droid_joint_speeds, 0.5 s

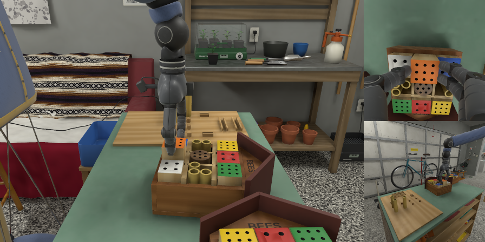R joints 121 44 -125 114 -70 16 73, 705 -279 985, 0 0 -100, 12 99 0, 55, tips 0 -38 176, 15 39 178, -15 39 178. Torso joints 662. Base. Camera 719 -958 1319, 1 92 -38, 100 -1 0

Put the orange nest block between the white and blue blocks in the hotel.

[0.00, -0.01, -0.04, 0.00, 0.04, -0.02, 0.01, 0.74, 0.000, 0.000, 0.000, 0.000, 0.000, 0.000, 0.000, 0.000, 0.000, 0.000, 0.000, 0.000, 0.000]
